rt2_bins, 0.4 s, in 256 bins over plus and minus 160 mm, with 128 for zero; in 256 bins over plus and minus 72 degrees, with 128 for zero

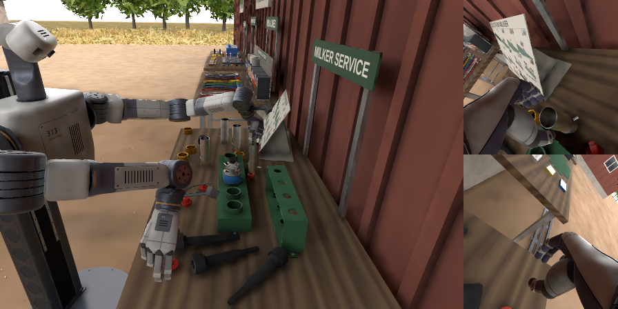R 540 -217 100, -11 -2 -99, 19 -98 0, 36, tips 15 21 125, 24 72 126, 6 72 125, -10 40 66, -22 39 59. L 644 481 165, 0 0 -100, -29 -96 0, 57, tips 15 -11 124, 21 -83 126, 4 -83 125, -12 -84 121, -27 -82 111. Base. Camera 797 -680 641, -20 88 -43, 97 22 1

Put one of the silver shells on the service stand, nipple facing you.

0 128 128 128 128 128 128 159 128 128 128 128 128 128 128 128 128 128 128 128 128 128 128 127 128 103 128 128 128 104 128 128 128 128 128 128 128 128 128 128 128 128 128 128 128 128 128 128
